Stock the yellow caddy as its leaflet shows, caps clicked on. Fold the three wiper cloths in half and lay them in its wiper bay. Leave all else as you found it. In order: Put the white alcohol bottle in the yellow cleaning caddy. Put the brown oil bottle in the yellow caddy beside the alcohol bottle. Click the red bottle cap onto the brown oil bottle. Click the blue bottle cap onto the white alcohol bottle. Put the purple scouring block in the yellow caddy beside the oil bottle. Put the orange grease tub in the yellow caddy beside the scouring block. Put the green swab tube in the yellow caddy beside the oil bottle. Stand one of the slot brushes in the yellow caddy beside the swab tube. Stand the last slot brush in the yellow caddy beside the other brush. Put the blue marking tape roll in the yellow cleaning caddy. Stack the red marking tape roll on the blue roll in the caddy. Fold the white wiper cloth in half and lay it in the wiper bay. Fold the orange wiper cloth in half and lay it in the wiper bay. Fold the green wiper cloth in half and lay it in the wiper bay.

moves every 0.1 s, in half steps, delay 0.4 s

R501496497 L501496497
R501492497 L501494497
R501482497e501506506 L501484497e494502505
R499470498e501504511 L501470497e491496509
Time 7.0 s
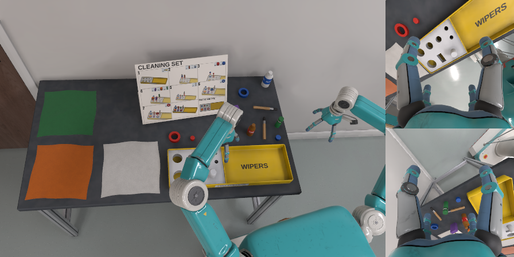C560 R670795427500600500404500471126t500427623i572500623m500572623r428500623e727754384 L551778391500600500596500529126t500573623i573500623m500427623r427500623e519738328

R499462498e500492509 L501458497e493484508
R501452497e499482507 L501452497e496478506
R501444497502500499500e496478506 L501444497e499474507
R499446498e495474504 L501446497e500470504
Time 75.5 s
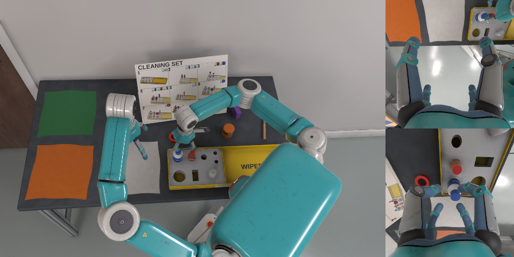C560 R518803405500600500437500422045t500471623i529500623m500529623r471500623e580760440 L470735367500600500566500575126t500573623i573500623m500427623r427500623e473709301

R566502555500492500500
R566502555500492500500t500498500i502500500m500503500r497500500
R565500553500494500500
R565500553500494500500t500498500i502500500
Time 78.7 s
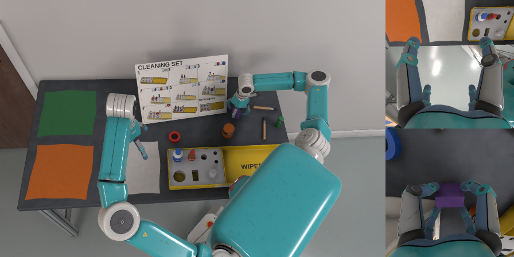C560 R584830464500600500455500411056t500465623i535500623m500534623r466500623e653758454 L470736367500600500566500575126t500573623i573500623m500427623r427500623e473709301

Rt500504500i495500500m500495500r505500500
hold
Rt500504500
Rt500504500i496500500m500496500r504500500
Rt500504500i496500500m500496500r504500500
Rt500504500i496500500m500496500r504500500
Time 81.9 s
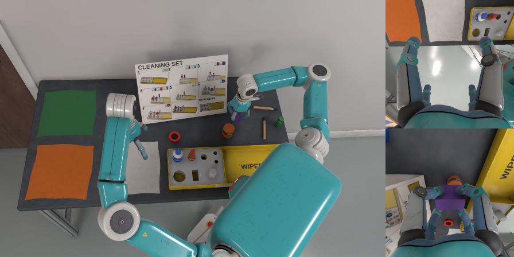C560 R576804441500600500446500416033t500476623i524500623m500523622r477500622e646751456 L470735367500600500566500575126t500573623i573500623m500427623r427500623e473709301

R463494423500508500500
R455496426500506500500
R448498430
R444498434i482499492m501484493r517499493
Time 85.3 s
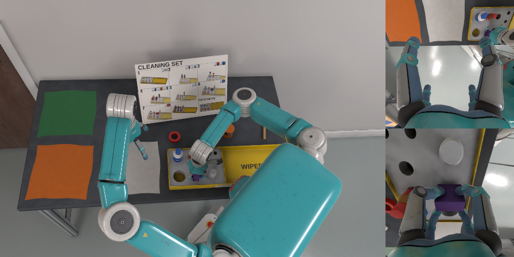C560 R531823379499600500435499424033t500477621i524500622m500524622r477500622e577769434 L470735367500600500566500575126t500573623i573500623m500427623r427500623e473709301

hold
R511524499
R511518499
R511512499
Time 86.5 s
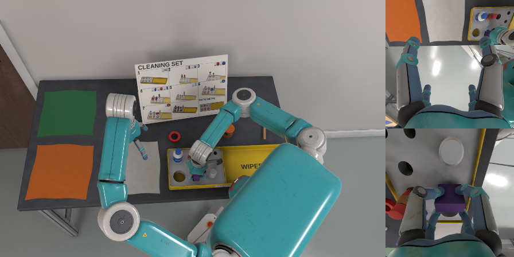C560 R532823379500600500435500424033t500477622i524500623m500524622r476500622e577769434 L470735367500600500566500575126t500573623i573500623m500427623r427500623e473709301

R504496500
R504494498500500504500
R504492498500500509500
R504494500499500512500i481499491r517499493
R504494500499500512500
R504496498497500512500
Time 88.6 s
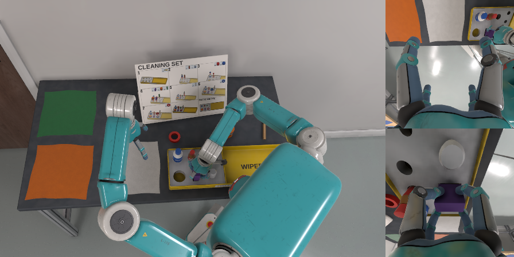C560 R532822379484599498436489424033t500477622i524500623m500524622r476500622e582770438 L470735367500600500566500575126t500573623i573500623m500427623r427500623e473709301

R502500499i481498490m501483493r517498493
R502504499i481498490m501483493r517498493
R502506499i481498490m501483493r517498493
R502506499i481498490m501483493r517497493
Ri481497490m501483493r517497493
Ri481497490m501483493r517497493
Ri481497490m501483493r517497493
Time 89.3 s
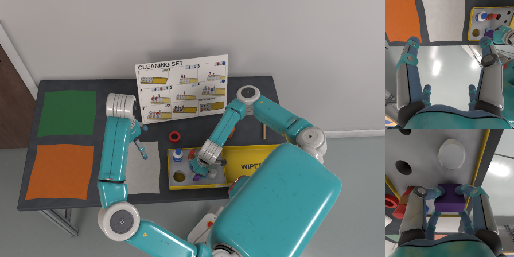C560 R532823379484599499436489424033t500477622i524500623m500524622r476500622e582771438 L470735367500600500566500575126t500573623i573500623m500427623r427500623e473709301

Ri481497490m501484493r517497493
Ri481497490m501484493r517497493
R502500499i481497490m501484493r517497493
R500504500i481497490m501484494r517497493
R500506500t500512494i481497490m501484494r517497493
R501508497i481497490m501484494r517497493
R501510497i481497490m501484494r517497493
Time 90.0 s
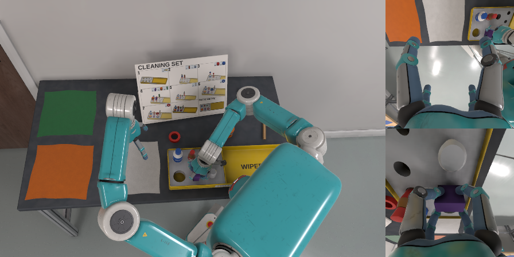C560 R532824379484599499436489424033t500477622i524500623m500524622r476500622e583771438 L470735367500600500566500575126t500573623i573500623m500427623r427500623e473709301

R502510499i481497490m501484493r517497493
R502508499i481497490m501484494r517497493
R502504499i481497490m501484494r517497493
Ri481497490m501484494r516497493
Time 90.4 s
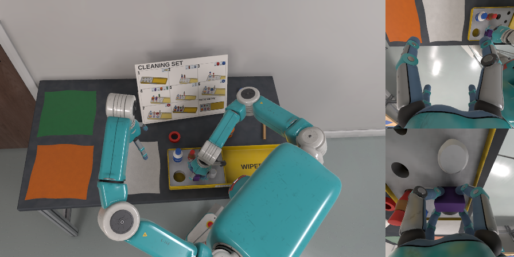C560 R532826379484599498436489424033t500477622i524500623m500524622r476500622e583772438 L470735367500600500566500575126t500573623i573500623m500427623r427500623e473709301

R502498499i481497490m501484494r516497493
Ri481497490m501484494r516496493
Ri481497490m501484494r516496493
Rt500509496i485497493m501488496r513497495
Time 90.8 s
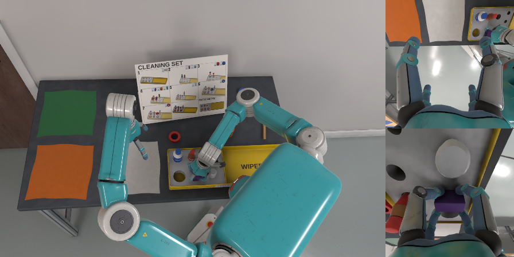C560 R532828379484599499436489424033t500477622i524500623m500524622r476500622e583774438 L470735367500600500566500575126t500573623i573500623m500427623r427500623e473709301

Rt500503499i495499498m500496499r504499499
Rt500499500i501500500m500501500r499500500
Rt500498500i502500500m500502500r498500500
Rt500497500i504500500m500503500r497500500
Rt500496500i505500500m500504500r496500500
hold
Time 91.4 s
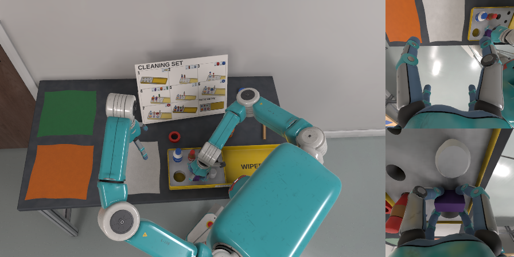C560 R532828379484599499436489424035t500477622i524500623m500525623r475500623e583774438 L470735367500600500566500575126t500573623i573500623m500427623r427500623e473709301

Rt500499500i505500501
hold
Ri504500501
hold
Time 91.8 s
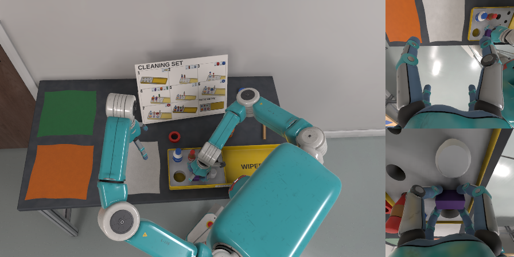C560 R532828379484599499436489424043t500472622i527500622m500528623r472500623e583774438 L470735367500600500566500575126t500573623i573500623m500427623r427500623e473709301

hold
R502488499
R502474499i504500501
R500460500501500497500t500499500i502500500m500501500r499500500
R499450498501500493500t500498501i501500500
R499444498502500486500t500497501i499500500m500502500r498500500
R499446498502500481500
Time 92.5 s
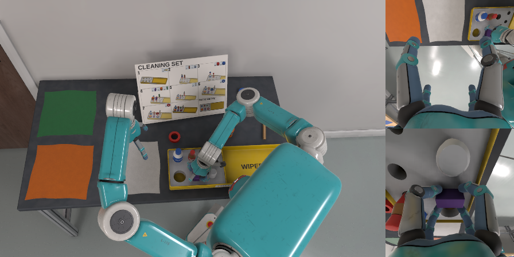C560 R532827379484599498436489424044t500472622i531500623m500530623r470500623e583773438 L470736367500600500566500575126t500573623i573500623m500427623r427500623e473709301

R500456500502500481500
R500468500502500486500t500499500
R501482497
hold
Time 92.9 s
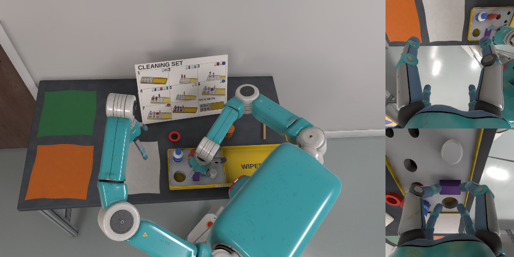C560 R532816379492600499436494424048t500470623i532500623m500531623r469500623e580767437 L470735367500600500566500575126t500573623i573500623m500427623r427500623e473709301

hold
R500498500
R503498501t500499500i501500500m500501500r499500500
R516494510
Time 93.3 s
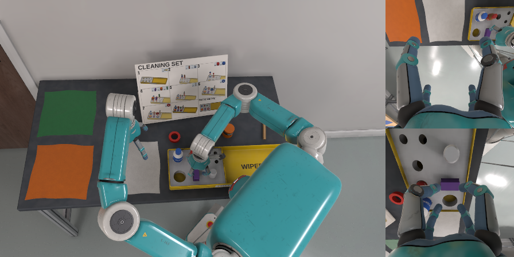C560 R532811379500600500436500424050t500469623i531500623m500532623r468500623e576763435 L470735367500600500566500575126t500573623i573500623m500427623r427500623e473709301

R533488522t500497500i503500500m500503500r497500500
R553484536i503500500
R567480547t500496500i504500500m500504500r496500500
R570480553
R565482557t500497500i504500500m500503500r497500500
R558490565
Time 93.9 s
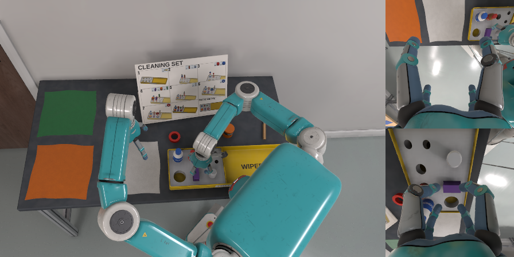C560 R536810382500600500435500424052t500467623i532500623m500533623r467500623e579762438 L470736367500600500566500575126t500573623i573500623m500427623r427500623e473709301

R549496574t500498500i503500500m500503500r497500500
R542502577t500498500
R538504579t500497500i502500500m500503500r497500500
R536504580i502500500
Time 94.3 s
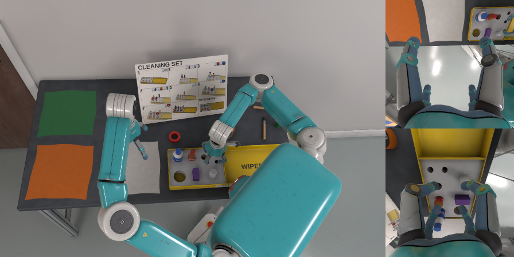C560 R550806393500600500435500424060t500463623i536500623m500536623r464500623e595760449 L470735367500600500566500575126t500573623i573500623m500427623r427500623e473709301

R536504580498500501500t500497500i503500500m500503500r497500500
R536506580
R536508578t500498500i503500500m500502500r498500500
R533518573i502500500
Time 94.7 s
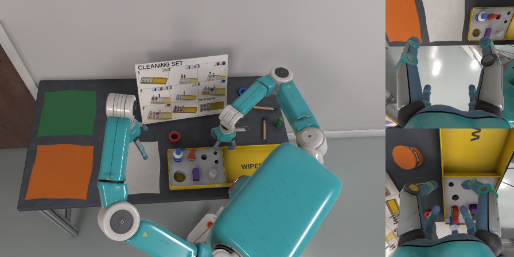C560 R560807410500600500436500424065t500461623i539500623m500539623r461500623e615757456 L470735367500600500566500575126t500573623i573500623m500427623r427500623e473709301

R529530564
R518538538
R507538510
R502524499
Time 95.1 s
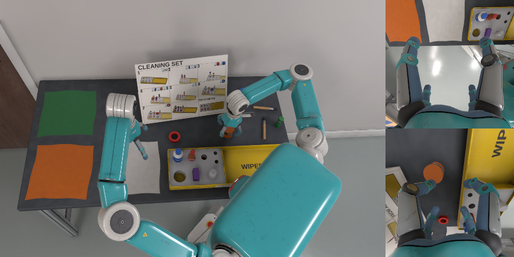C560 R568809428500600500436499423070t500458623i542500623m500542623r458500623e634754458 L470735367500600500566500575126t500573623i573500623m500427623r427500623e473709301

hold
hold
hold
R499506498i499500500
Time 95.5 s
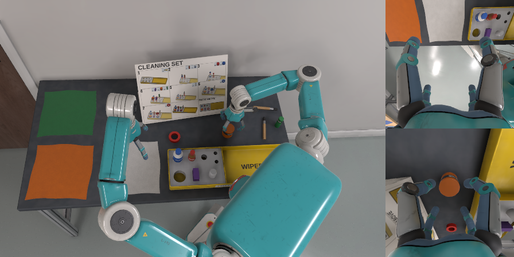C560 R572817437500600500436500423071t500458623i543500623m500542623r458500623e641755457 L470735367500600500566500575126t500573623i573500623m500427623r427500623e473709301

R499514498t500501500m500499500r501500500
R502524499t500505500i493500500m500493500r507500500e497510499
R502532499t500502500i498500500m500498500r502500500e497512499
R500536500t500505500i493500499m500493500r507500500e495516498
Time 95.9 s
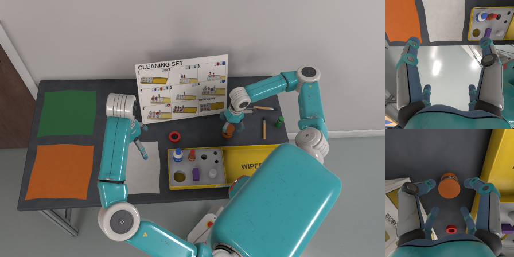C560 R572818437500600500436500423071t500458623i543500623m500542623r458500623e641756457 L470735367500600500566500575126t500573623i573500623m500427623r427500623e473709301

R500534500t500500501i501500500m500501500r499500500
R502526499t500499500
R502518499
R500508500
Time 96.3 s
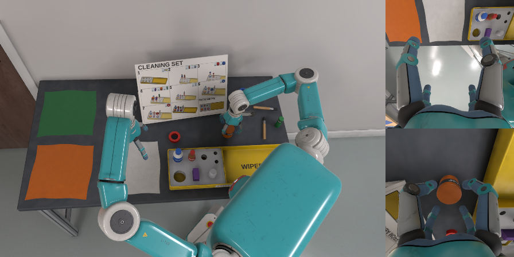C560 R572825437500600500436500423065t500460623i539500623m500539623r461500623e640758457 L470735367500600500566500575126t500573623i573500623m500427623r427500623e473709301

hold
R501498497
hold
Rt500504500i496500500m500496500r504500500
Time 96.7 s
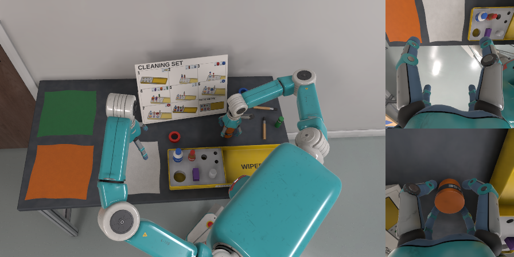C560 R572830438500600500436500423065t500460623i539500623m500539623r461500623e640761456 L470735367500600500566500575126t500573623i573500623m500427623r427500623e473709301

Rt500505500i495500500m500495500r505500500
Rt500505500i495500500
Rt500505500i495500500m500495500r505500500
Rt500505500i495500500m500496500r505500500
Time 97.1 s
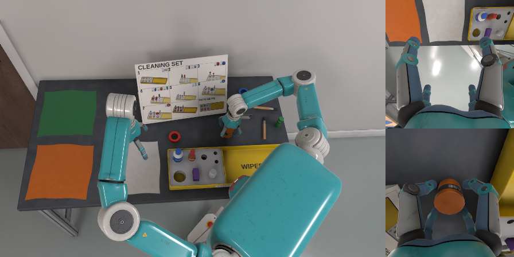C560 R572831438500600500436500423066t500460623i540500623m500539623r461500623e640761456 L470735367500600500566500575126t500573623i573500623m500427623r427500623e473709301

Rt500505500i495500500m500496500r505500500
Rt500500501i495500500m500496500r505500500
Rt500499500i497500500m500496500r502500500
Rt500502499m500499500
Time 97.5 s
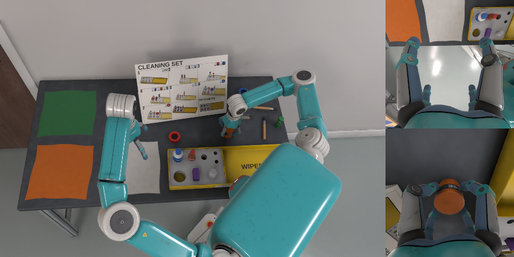C560 R572831438500600500436500423054t500466623i534500623m500534623r466500623e640761456 L470735367500600500566500575126t500573623i573500623m500427623r427500623e473709301

Rt500510497i487500496m500489497r512500496
Rt500518494i476500490m500478491r523500491
Rt500522491i469500485m500471486r530500486
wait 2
R502478499i471500486
R502458499
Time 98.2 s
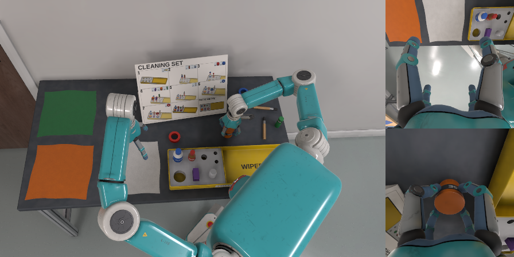C560 R572831438500600500436500423046t500470623i530500623m500529623r470500623e640761456 L470735367500600500566500575126t500573623i573500623m500427623r427500623e473709301

R500436500
R502420499
R498414492
R495420480
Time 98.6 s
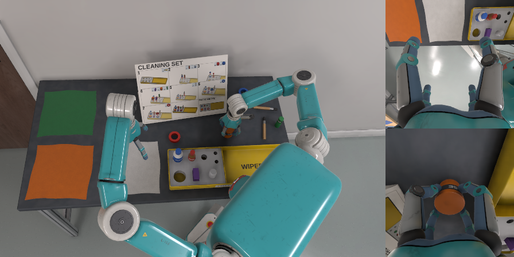C560 R572829438500600500436500423045t500470623i529500623m500529622r471500623e640761456 L470736367500600500566500575126t500573623i573500623m500427623r427500623e473709301

R489440459
R480462436
R476478423
R475486421
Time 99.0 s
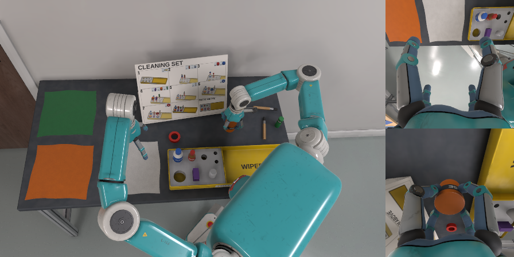C560 R572814437500600500436500423045t500470623i529500623m500529622r471500623e640753457 L470735367500600500566500575126t500573623i573500623m500427623r427500623e473709301

R475490421
R475492421
R475492421
R476490418500500500500
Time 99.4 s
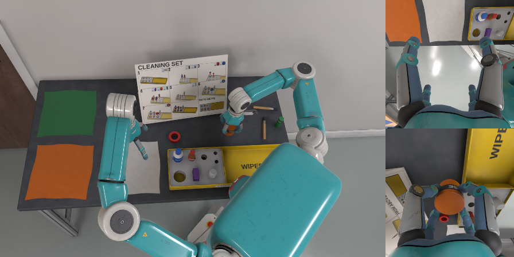C560 R567804425500600500436500423045t500470623i529500623m500529622r471500623e631752458 L470735367500600500566500575126t500573623i573500623m500427623r427500623e473709301

R476492418
R472492423
R460492431500500500500
R448494438i471501486r529501486
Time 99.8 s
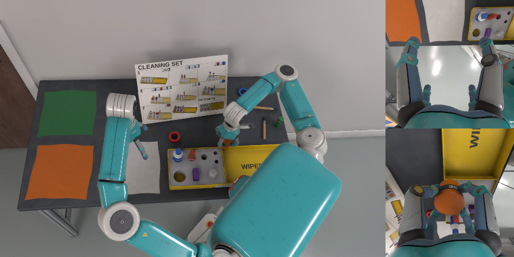C560 R561803407499600500436499424045t500470623i529500623m500529622r471500623e614755456 L470735367500600500566500575126t500573623i573500623m500427623r427500623e473709301

R435496454i471501486r529501486
R425498469i471501486r529501486
R420500477i471501486r529501486
R419500479i471502486r529502486
